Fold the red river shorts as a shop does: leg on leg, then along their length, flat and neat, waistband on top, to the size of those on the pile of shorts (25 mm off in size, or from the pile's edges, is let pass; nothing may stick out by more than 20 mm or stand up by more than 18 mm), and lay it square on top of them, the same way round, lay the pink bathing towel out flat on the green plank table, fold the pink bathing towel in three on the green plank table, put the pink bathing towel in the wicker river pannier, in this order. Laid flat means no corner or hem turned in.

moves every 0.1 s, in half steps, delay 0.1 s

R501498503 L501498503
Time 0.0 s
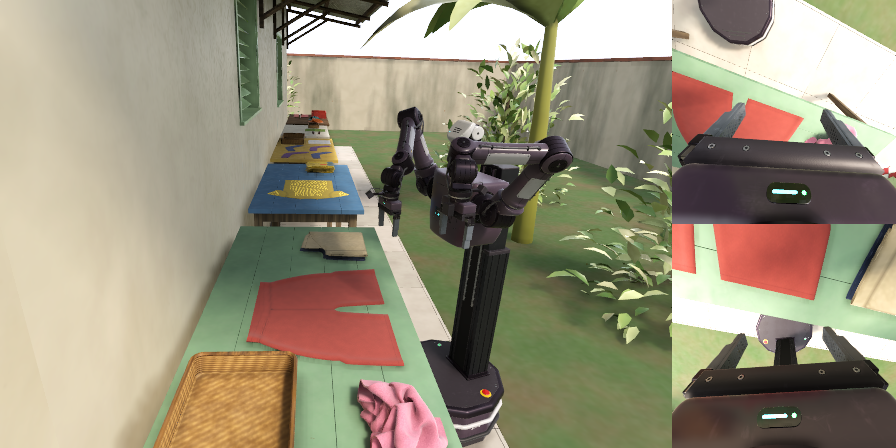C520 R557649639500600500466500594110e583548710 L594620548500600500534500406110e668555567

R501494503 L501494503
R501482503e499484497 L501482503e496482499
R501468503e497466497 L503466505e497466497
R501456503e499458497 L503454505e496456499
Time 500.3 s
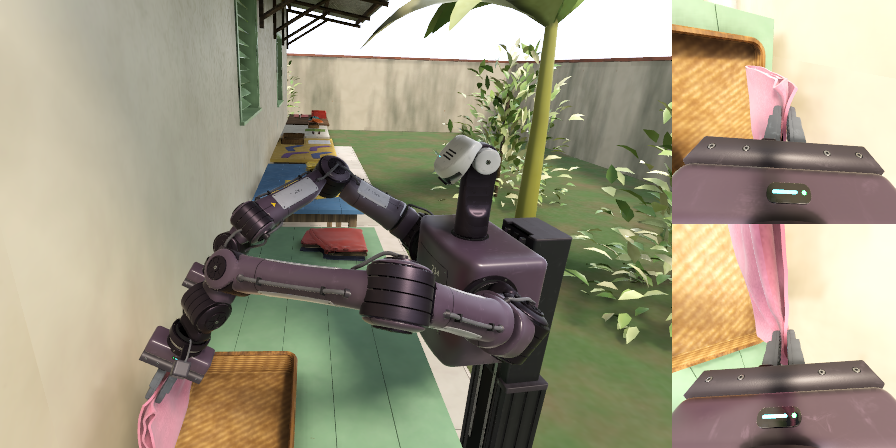C520 R416642467450587497413450495008e500566525 L420642403450587497413450495008e524570376

hold
hold
hold
hold
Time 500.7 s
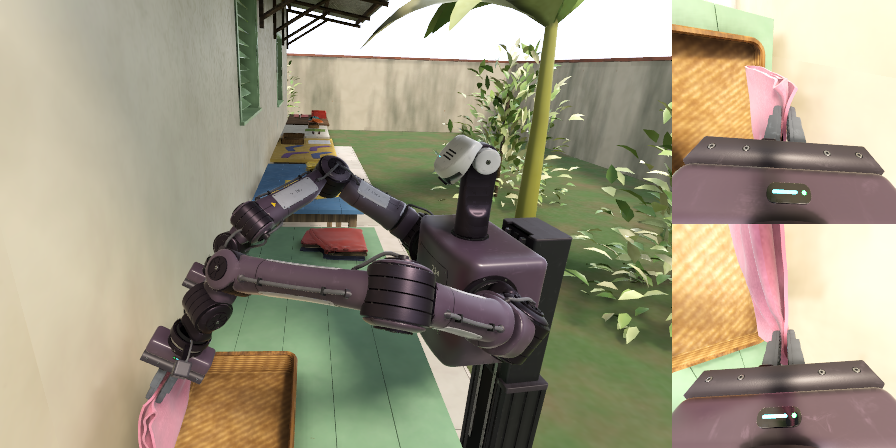C520 R416642467450587497413450495008e500566525 L420642403450587497414450495008e524570376

hold
hold
hold
hold
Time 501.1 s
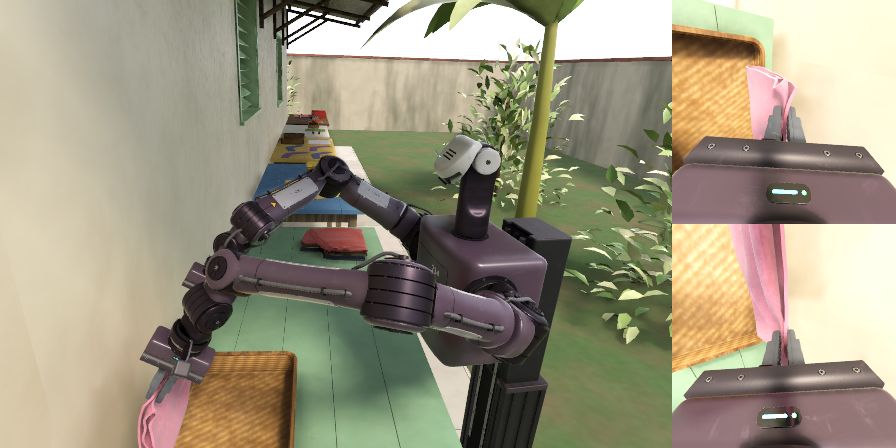C520 R416642467450587497413450495008e500566525 L420642403450587497414450495008e524570376

hold
hold
hold
hold
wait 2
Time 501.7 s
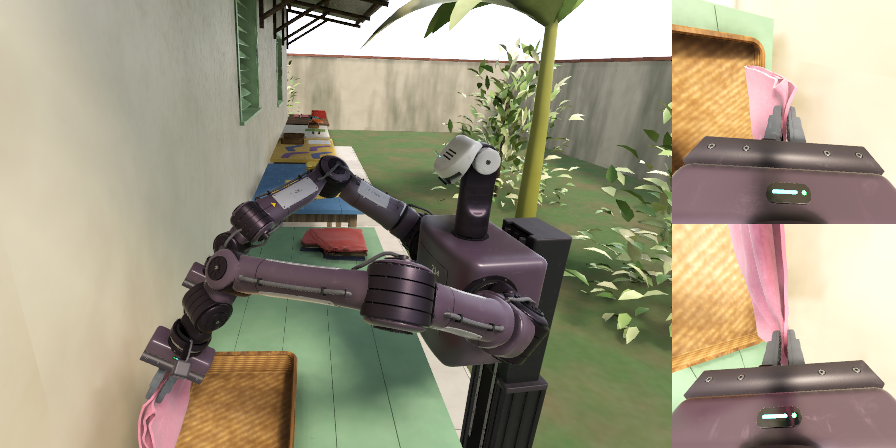C520 R416642467450587497413450495008e500566525 L420642403450587497414450495008e524570376

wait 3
R504504501 L503504499
R503512499 L503510497
R503520499 L503520497500500500500
R503528497 L503528497501500498500
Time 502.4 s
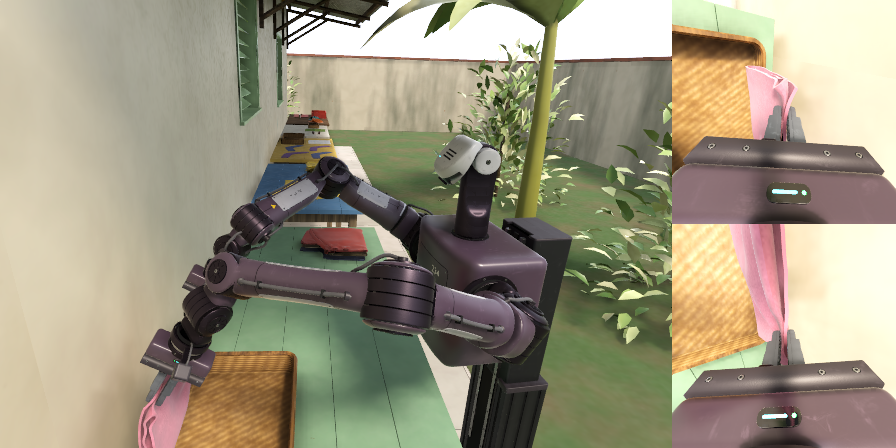C520 R416644467450587497413450495008e499567525 L420644402450587497414450495008e524571376

R505534497501500498500e490516484 L506532496
R507536498e490516484 L506534496
R509534499 L507536498500500500500
R508536501500500500500 L508536501501500498500
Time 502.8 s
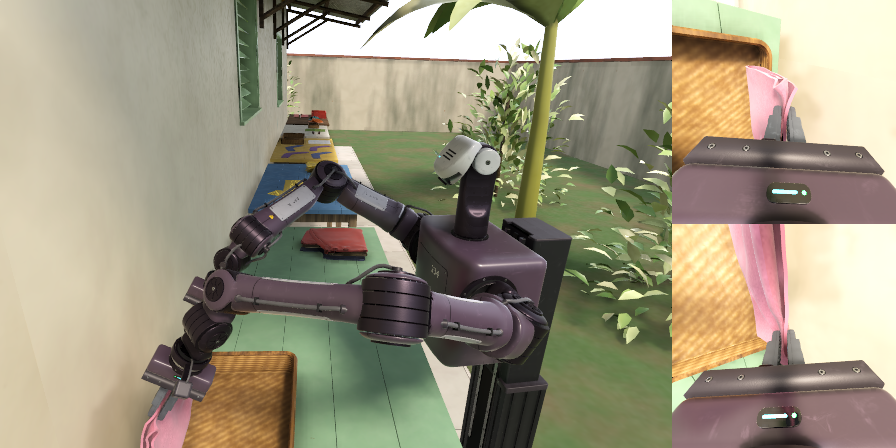C520 R417652466451587497413451495008e498570524 L420652401451587497413451495008e523574374

R510536503501500498500 L512536502
R513536504501500498500 L514534502501500498500
R520530502501500498500 L520530502
R527526502 L527524502499500497500
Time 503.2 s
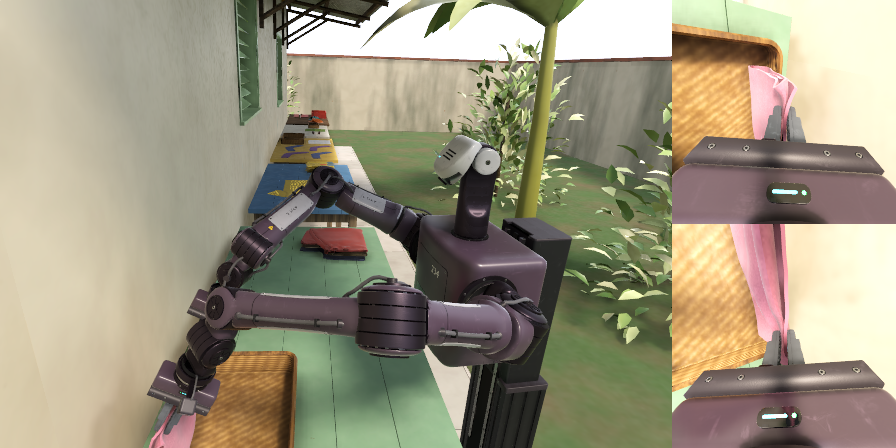C520 R419660467453588497412453495008e496573524 L423660402453588498412453495008e522578373

R533522502501500498500 L533520502
R537520504499500497500 L537520502501500498500
R534520505499500496500e499504504 L535522501501500496500e504502493
R533522502e499502497 L533522502
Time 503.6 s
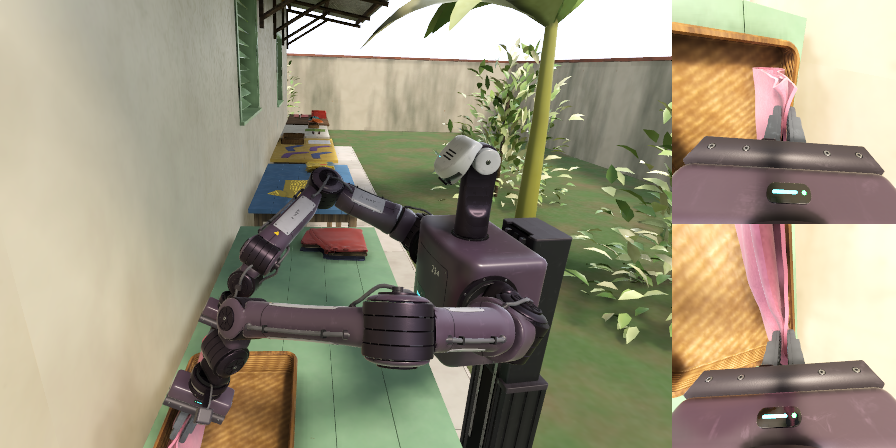C520 R426666467454589497411454495008e495575526 L430666402454589498411454495008e523579369

R533522502501500496500 L532522504499500497500
R534524505 L533522502499500496500
R533524502499500496500e492522510 L534522500499500496500
R533522502e489530513 L533522502501500496500
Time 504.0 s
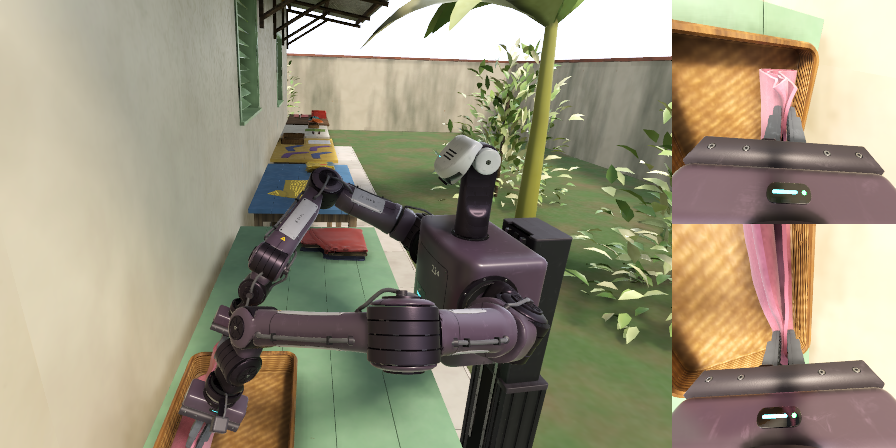C520 R433671467457590497410457494008e495575528 L436671402457590498410457495008e525579367

R532524504501500496500 L532524504501500496500e499520489
R530524504501502496500 L533524502499500496500e499532485
R531524502501500496500 L534526500499500496500e500526487
R531524502499500496500 L531524502
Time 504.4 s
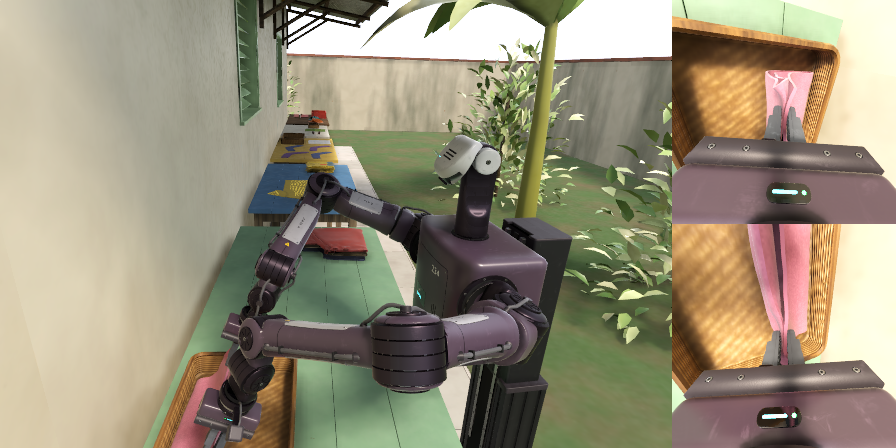C520 R439677468459591498409459495008e494579530 L443677403460591498409460495008e526583363

R532526504 L530524504501500498500
R532526504501500496500 L530524504499500496500
R530526504501500496500 L531526502499500496500
R528526503499500496500 L531526502501500496500
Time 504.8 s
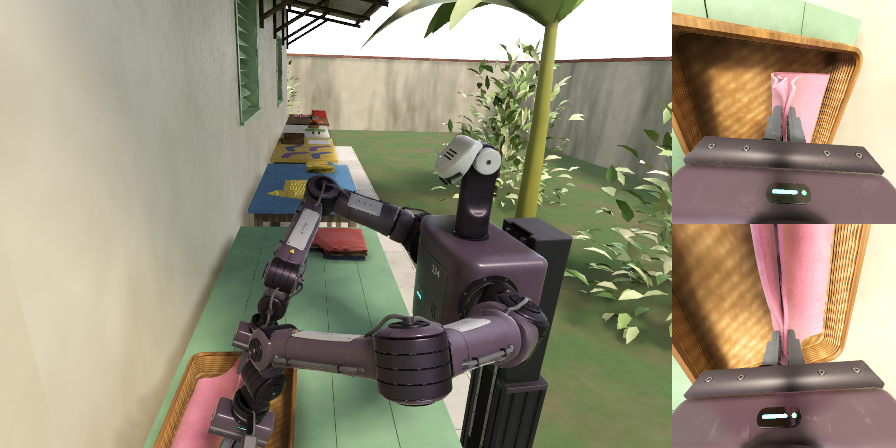C520 R446683468462592498408462494008e493582531 L450683403462592498408462495008e527585361

R528526503 L529526501501500496500e502530488
R528526503501500498500 L529526501499500496500e501528490
R528526503501500496500 L529528501e500522494
R528526503 L527526502e499518496
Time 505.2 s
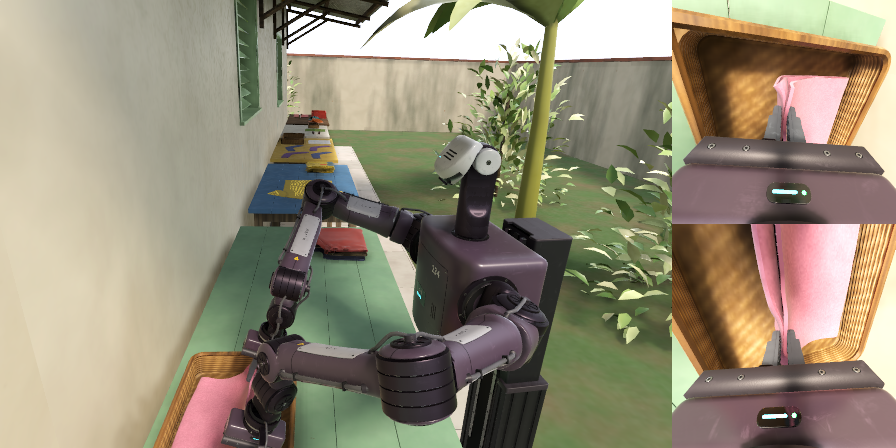C520 R452689468464593498407464494008e493584531 L456689404464593498407464495008e528590358

R527526502 L527524502501500498500e498510499
R524524504501500498500 L525524502e498510499
R518518504 L516516503501500498500
R512512502 L512510502
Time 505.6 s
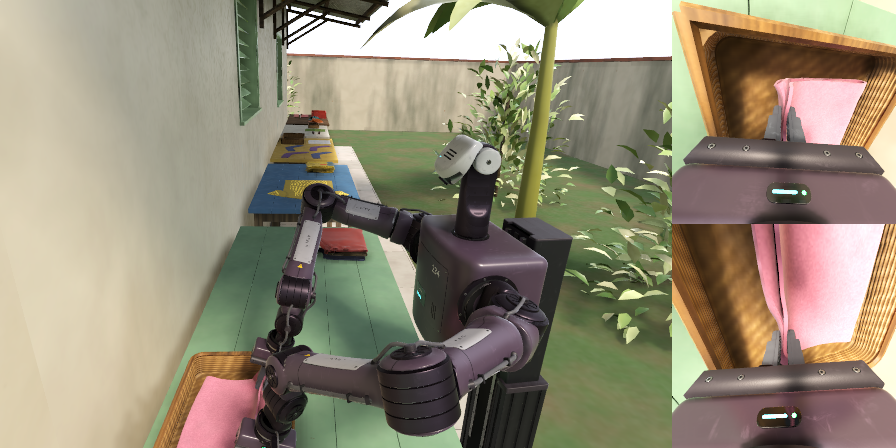C520 R457695469465594498406465494008e492587530 L461695404465594498406465495008e529593357

hold
R504500501
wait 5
R501498503
hold
hold
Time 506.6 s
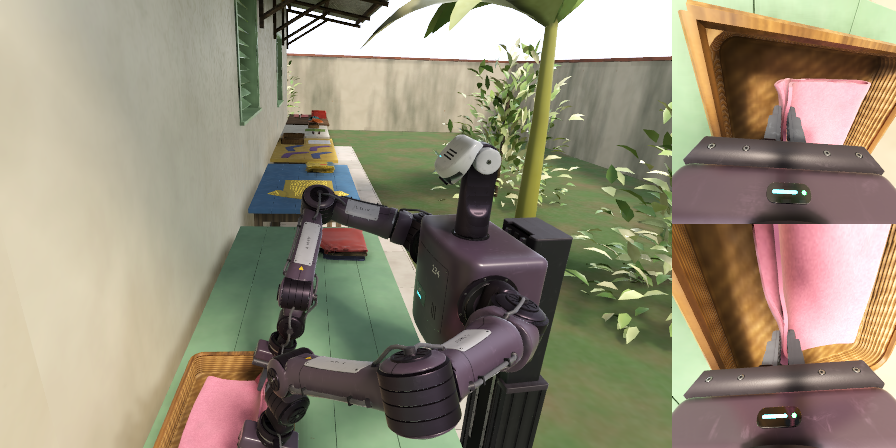C520 R458696469465594498406465494009e491588530 L462696404466594499406465495008e529593357

R501500503500500500510 L502500501498500499507
R501500503500500500505
hold
hold
hold
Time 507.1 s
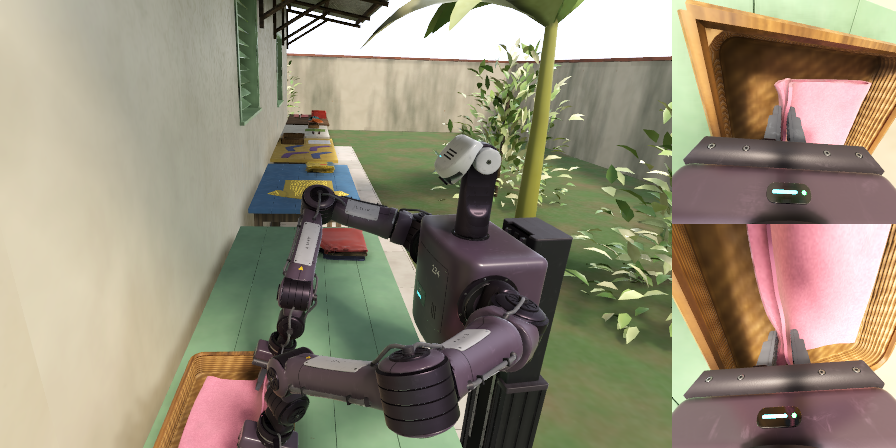C520 R458696469465594498406465494019e491588531 L462696404466594498406466495008e529593357

L504498501500500500497
hold
hold
L501498503500500500496
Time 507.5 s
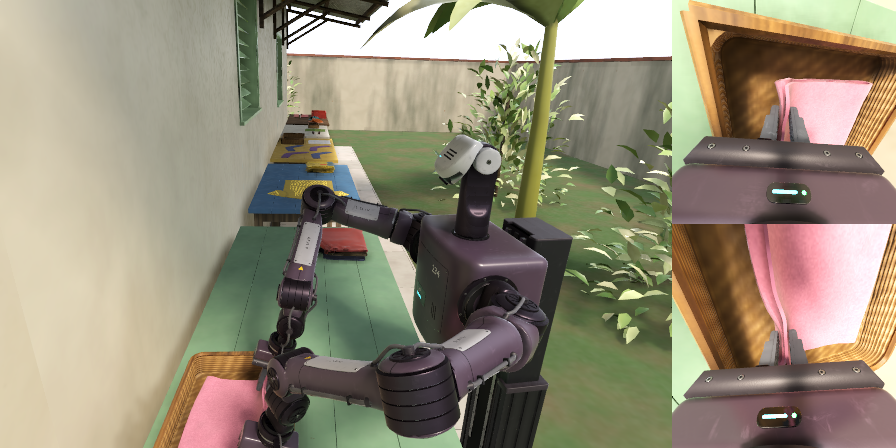C520 R458696469466594498406465494014e491588531 L462696404466594498406466495015e529593357

L501498503500500500509
R502498501500500500506 L502498501500500500509
R504500499499500496500 L504498501501500496500
R508500501500500494512 L508500501502500494515
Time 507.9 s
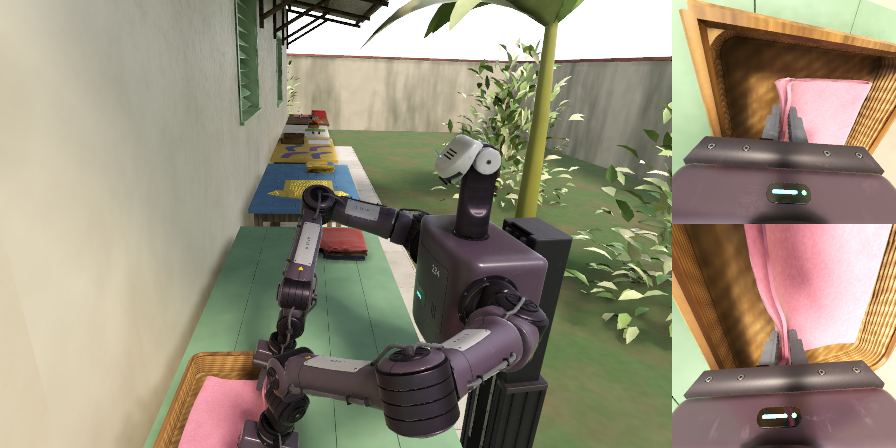C520 R458696469466594498406466494014e491588530 L462696404466594498406466495011e529593357

R510502503501500492500 L508502501500500494500
R510502501501500492518 L510502501501500492506
R508502501501500492500 L510500503501500492500
R510502503501500492506 L510500503501500492506
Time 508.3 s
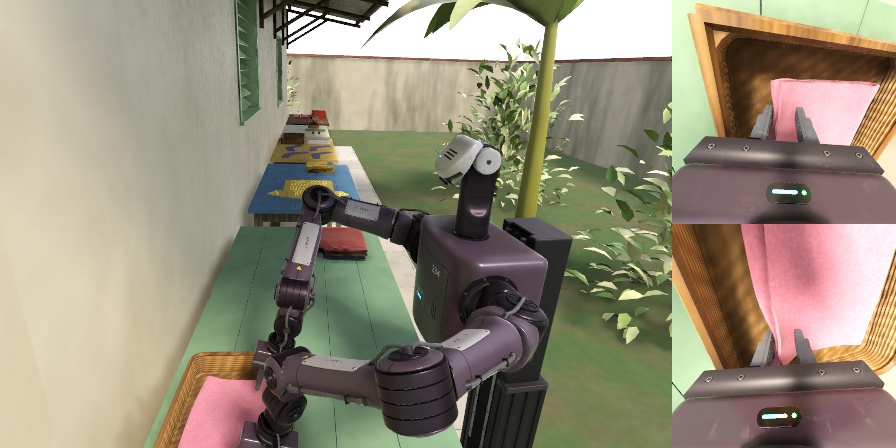C520 R459697469471596499404471494032e491589531 L463697404471596499404471494032e528593357

R510500503501500492500 L508500501501500492500
R508500501500500494500 L508502501499500491500
R510502501501500492500 L508502501499500491500
R510502503501500492500 L510500503500500494500
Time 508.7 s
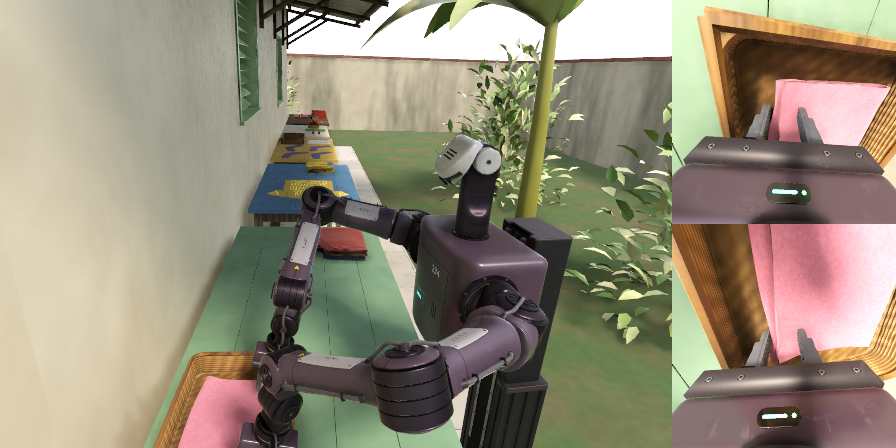C520 R461697469477597499403477494038e491589531 L465697404478597499403478494038e527593359

R506500502499500496500
L504498501501500498500
hold
hold
